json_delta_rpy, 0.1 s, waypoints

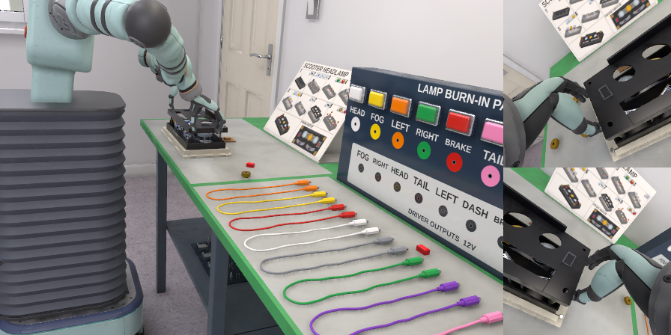R 387 -246 84, 0 19 -98, 99 -11 -2, 53, tips 8 7 104, 16 72 106, 4 73 105. L 387 44 84, 0 -18 -98, -99 -11 2, 53, tips 9 -8 104, 16 -74 105, 3 -73 106. Base. Camera 22 -1431 381, 38 87 -31, 92 -38 7

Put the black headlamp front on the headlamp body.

{"right": {"position": {"x": -4.3, "y": 3.2, "z": -9.9}, "rotation": {"roll": -0.1, "pitch": -0.4, "yaw": 0.6}, "thumb": {"thumb_x": 4.8, "thumb_y": -0.3, "thumb_z": 0.4}, "index": {"index_x": 1.3, "index_y": -0.4, "index_z": 0.1}, "middle": {"middle_x": -0.3, "middle_y": 0.4, "middle_z": 0.0}}, "left": {"position": {"x": -3.9, "y": -1.2, "z": -10.0}, "rotation": {"roll": -0.2, "pitch": 0.2, "yaw": -0.2}, "grip": 0.64, "thumb": {"thumb_x": 3.3, "thumb_y": -0.6, "thumb_z": 1.2}, "index": {"index_x": 1.2, "index_y": 0.9, "index_z": 0.0}, "middle": {"middle_x": 0.0, "middle_y": 0.1, "middle_z": 0.0}}, "base": {"forward": 0.4, "left": -0.4, "turn_left": 0.0}}
